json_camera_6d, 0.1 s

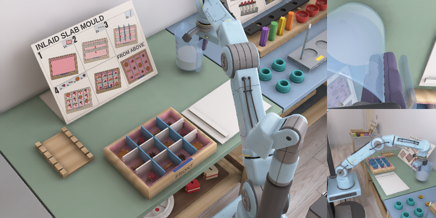R 145 -236 1784, -5 68 73, 81 45 -36, 3. Base. Camera 2014, 0 -70 -71
{"arm": {"position": [0.145, -0.236, 1.784], "rotation": [0.578, -0.580, 0.575, 0.815, 0.453, -0.362], "gripper": 0.003}, "base": [0.000, 0.000, 0.000]}

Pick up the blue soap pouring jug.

{"arm": {"position": [0.148, -0.239, 1.770], "rotation": [0.450, -0.631, 0.631, 0.891, 0.368, -0.267], "gripper": 0.000}, "base": [0.000, 0.000, 0.000]}
